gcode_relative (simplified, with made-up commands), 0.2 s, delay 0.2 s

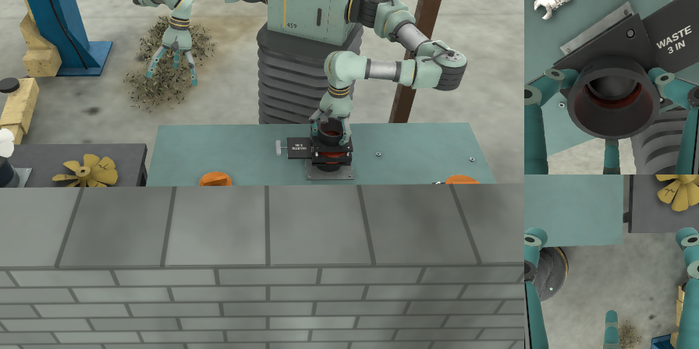R 431 -322 1073, 33 -9 -94, -9 -99 6, 142, tips 0 -82 147, 71 41 147, -71 41 147. L 411 217 997, 0 -1 -100, 41 -91 1, 82, tips 0 52 147, 41 -23 147, -42 -24 146. Base. Camera 1504 475 1979, -62 -28 -73, -41 91 -1

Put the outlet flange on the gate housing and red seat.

T2 G91 G1 X-0.1 Y0.1 Z-7.7 A0.4 B0.3 C0.0 S67.1
